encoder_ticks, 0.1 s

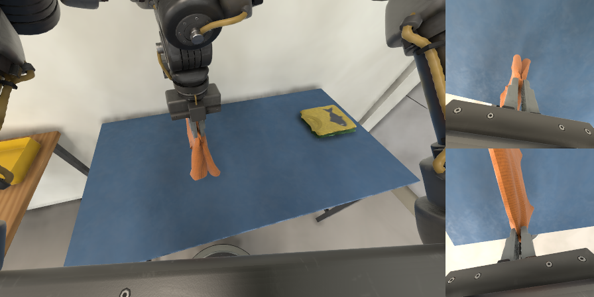R joints 127 -5 -105 99 -64 33 3, 428 46 1126, 0 2 -100, 25 -97 -2, 7. L joints 122 0 -124 68 -73 41 -11, 601 90 1124, -1 2 -100, 25 -97 -2, 8. Torso joints 758. Base. Head -3 53. Camera 125 -3 1446, 61 -3 -80, -5 -100 0
3495,1991,855,3179,1322,2427,2086,7,3432,2046,642,2827,1222,2519,1927,8,758,0,0,2048,2014,2647

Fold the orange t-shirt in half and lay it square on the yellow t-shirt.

3489,1987,869,3181,1332,2422,2090,7,3441,2070,644,2869,1213,2506,1949,6,758,0,0,2048,2014,2647
